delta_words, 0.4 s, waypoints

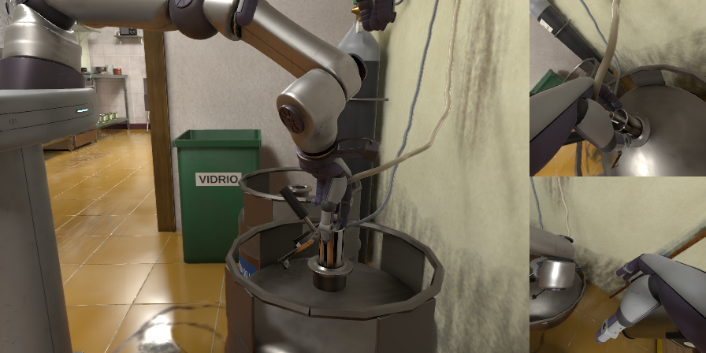R 44 -62 402, -3 100 5, 100 3 2, 106, tips 16 -12 136, 28 115 137, 5 116 138, -18 116 134. L 120 256 640, -3 100 0, -41 -1 -91, 54, tips 16 -17 137, 26 -87 138, 6 -88 138, -11 -29 81. Camera 832, 0 25 97, 100 0 0

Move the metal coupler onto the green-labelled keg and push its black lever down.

L left 2 up 16 tipaway 0 close 2t501500500i500502500m500501500r500498506
